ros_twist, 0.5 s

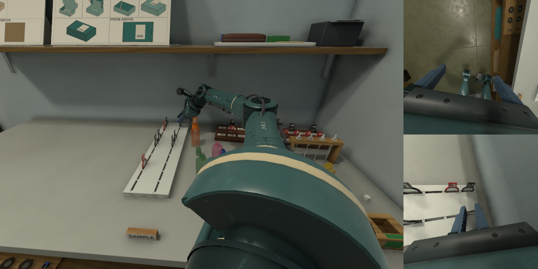R 469 -751 63, 71 -10 -70, 30 -85 43, 19. L 520 169 247, 0 0 -100, 0 -100 0, 110. Base. Head -67 29. Camera 65 -84 406, 34 -80 -49, -92 -39 0

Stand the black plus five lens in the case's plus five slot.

right_twist: {linear: {x: -0.042, y: -0.009, z: 0.074}, angular: {x: 0.06, y: -0.04, z: -0.22}}
right_gripper: {position: 0.016}
left_twist: {linear: {x: 0.000, y: 0.000, z: 0.000}, angular: {x: 0.00, y: 0.00, z: 0.00}}
left_gripper: {position: 0.110}
cmd_vel: {linear: {x: 0.000, y: 0.000}, angular: {z: 0.000}}
head: {pan: 0.00, tilt: 0.00}
